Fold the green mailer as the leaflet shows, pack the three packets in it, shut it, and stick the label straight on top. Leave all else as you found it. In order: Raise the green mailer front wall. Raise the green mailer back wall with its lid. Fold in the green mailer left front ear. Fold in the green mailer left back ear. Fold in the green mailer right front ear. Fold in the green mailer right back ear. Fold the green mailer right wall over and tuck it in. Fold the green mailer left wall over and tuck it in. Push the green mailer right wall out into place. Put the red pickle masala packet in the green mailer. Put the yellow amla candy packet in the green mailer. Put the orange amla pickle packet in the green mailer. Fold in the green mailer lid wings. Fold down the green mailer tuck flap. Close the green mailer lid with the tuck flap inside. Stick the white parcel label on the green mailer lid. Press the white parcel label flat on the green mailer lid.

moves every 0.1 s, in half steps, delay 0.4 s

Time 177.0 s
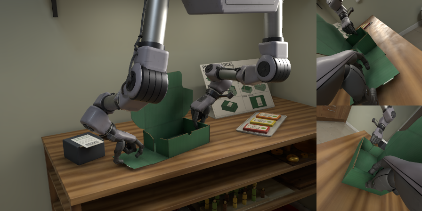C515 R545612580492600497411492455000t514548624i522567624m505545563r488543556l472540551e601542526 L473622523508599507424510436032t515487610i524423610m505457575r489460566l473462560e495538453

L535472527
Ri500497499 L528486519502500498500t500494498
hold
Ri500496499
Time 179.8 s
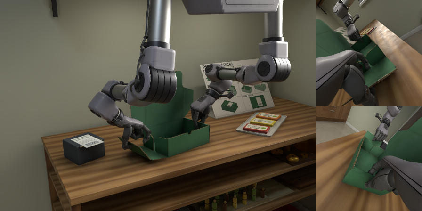C515 R545612580492600497411492455000t515548624i522567625m505545563r488543556l472540551e601542526 L481610531510599510424514436029t515484608i524423610m505457575r489460566l473462560e502538453

L541472534505500493500
L546474536505500493500
L546480538507500491500
L548486540509500489500
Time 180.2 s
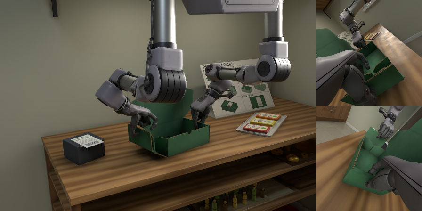C515 R545612580492600497411492455000t515548624i522567625m505545563r488543556l472540551e601542526 L489601537514598512425519436029t515484608i524423610m505457575r489460566l473462560e509539456

L546496538511500487500
L546502536513500485500t499499500
L541508534512500483500
L537516531512500483500
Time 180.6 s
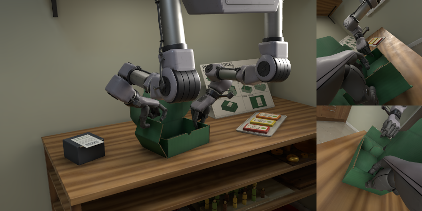C515 R545612580492600497411492455000t515548624i522567625m505545563r488543556l472540551e601542526 L499595546520597518426526438030t516485608i524423610m505457575r489460566l473462560e519541464

Rt503512496 L524514520509500489500
L511506507
hold
hold
